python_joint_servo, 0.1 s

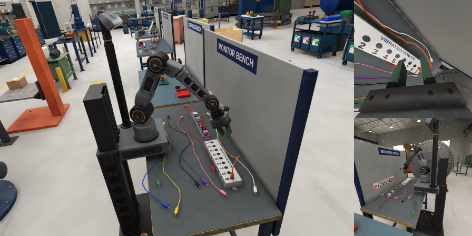R joints 23 19 116 -15 21 -66, 490 -205 186, 34 -25 -91, 75 -51 42, 34. Torso joints 573. Base. Camera 104 -1137 853, 12 86 -49, 98 -18 -8
arm.servo_j([0.409, 0.334, 2.030, -0.259, 0.363, -1.151])
arm.gripper.move(0.034)
torso.move(0.573)
base.move(0.000, 0.000, 0.000)

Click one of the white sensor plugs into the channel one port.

arm.servo_j([0.453, 0.422, 1.918, -0.426, 0.429, -1.166])
